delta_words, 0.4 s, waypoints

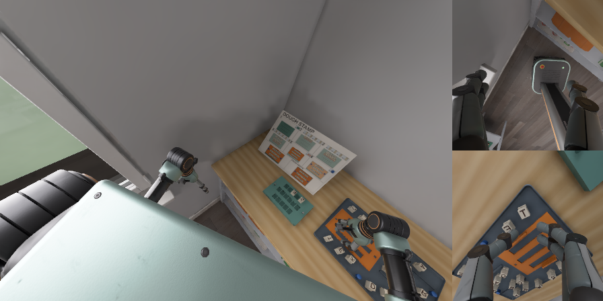R 504 749 82, 3 100 0, 13 0 99, 29, tips 0 -24 146, 12 23 147, -12 23 147. L -162 690 289, 0 100 0, 92 0 -39, 126, tips 0 75 145, 12 -74 147, -12 -74 147. Base. Camera 844, 0 81 58, 100 0 0

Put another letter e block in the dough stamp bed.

R right 53 near 91 ccw 20 tipleft 1 open 1t500500500i500500500m500500500 L right 0 B500500500
